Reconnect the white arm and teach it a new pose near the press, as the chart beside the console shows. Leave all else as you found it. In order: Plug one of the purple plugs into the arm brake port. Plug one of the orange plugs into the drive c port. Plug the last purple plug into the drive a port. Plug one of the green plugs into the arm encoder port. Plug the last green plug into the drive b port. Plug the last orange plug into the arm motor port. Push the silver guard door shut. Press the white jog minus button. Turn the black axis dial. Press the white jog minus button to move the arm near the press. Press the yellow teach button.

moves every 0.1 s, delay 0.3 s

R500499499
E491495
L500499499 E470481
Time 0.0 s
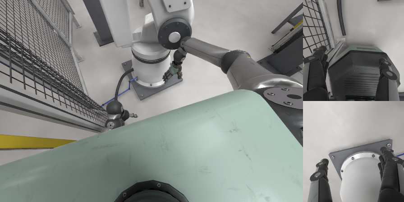C568 R546689381500600500405500470126t500425645i523574647m500574647r477574647e587589327 L457683293500600501595500531126t500576645i523426647m500426647r477426647e433633206 E482567

E438462
E405442
E377425
E359415
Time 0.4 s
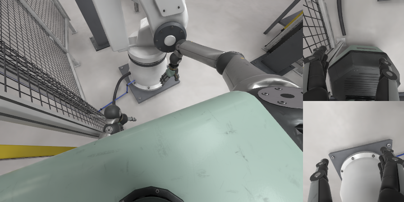C565 R536690383500600500407500463126t500425645i523574647m500574647r477574647e581589332 L453684289500600500593500538126t500576645i523426647m500426647r477426647e435633201 E478565

E354411
E361415
E380427
E409444
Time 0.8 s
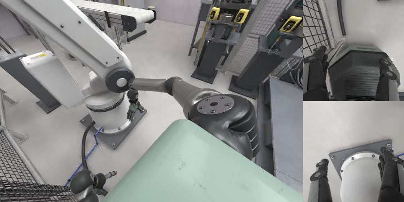C547 R458696376500600500438500422126t500425645i523574647m500574647r477574647e521595354 L433689253499600500561500579126t500576645i523426647m500426647r477426647e460639168 E448547

E443466
hold
hold
hold
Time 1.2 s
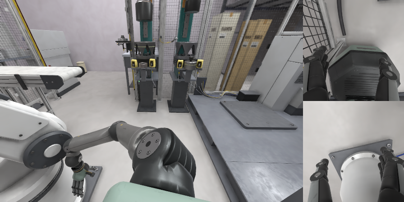C529 R393702334500600500483500401126t500425645i523574647m500574647r477574647e459602346 L430696214499600500516500599126t500576645i523426647m500426647r477426647e496645153 E419529

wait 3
E501500
E513501
E535504
E566507
